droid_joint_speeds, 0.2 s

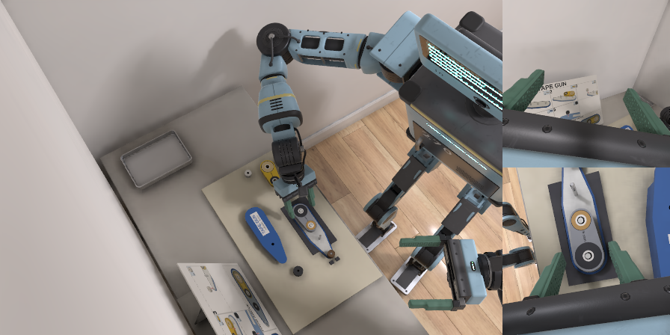R joints 89 66 -86 121 -98 55 -27, 417 -220 54, 10 43 -90, 98 -20 1, 60. L joints 80 32 -18 129 -125 68 15, 515 118 480, 72 -69 -7, -69 -71 -11, 110. Torso joints 424. Base. Camera 911 126 1444, -31 -34 -89, -73 69 -2

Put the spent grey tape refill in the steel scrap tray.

[-0.12, -0.05, -0.04, -0.08, -0.11, -0.11, -0.02, 0.50, 0.00, 0.00, 0.00, 0.01, 0.00, 0.00, 0.01, 0.00, 0.000, 0.000, 0.000, 0.00]
